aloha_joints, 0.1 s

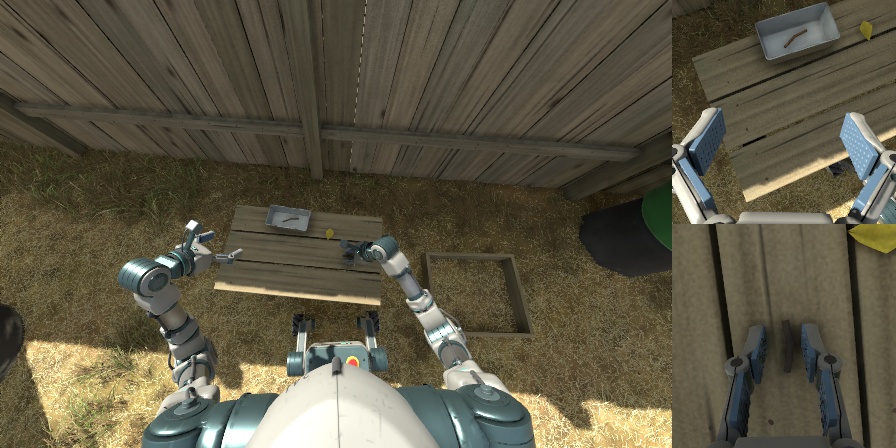R joints 35 18 -29 107 42 -86 138, 483 -59 19, 10 47 -88, 98 -21 0, 31. L joints 31 26 22 135 57 -109 166, 485 315 250, 54 -34 -77, -54 -84 0, 96. Torso joints 90. Base. Camera 288 -1 891, 36 -2 -93, -4 -100 0
[0.546, 0.461, 0.387, 2.356, 0.990, -1.908, 2.899, 1.00, 0.603, 0.313, -0.503, 1.867, 0.732, -1.507, 2.415, 0.32, 0.090, 0.000, 0.000, 0.000]

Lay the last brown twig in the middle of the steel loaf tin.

[0.546, 0.461, 0.387, 2.355, 0.990, -1.908, 2.899, 1.00, 0.605, 0.311, -0.504, 1.863, 0.731, -1.507, 2.414, 0.22, 0.090, 0.000, 0.000, 0.000]
